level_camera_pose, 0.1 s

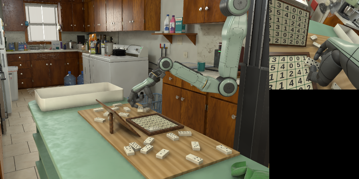R 29 373 1202, 0 99 -14, -99 1 10, 11, tips 22 35 129, 24 75 131, 8 54 76, -14 52 67. Camera 446, 0 22 98, 100 0 0
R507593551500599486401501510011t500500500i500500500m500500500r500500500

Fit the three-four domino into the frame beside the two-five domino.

R509594542502599485400501494000t500503498i501496498
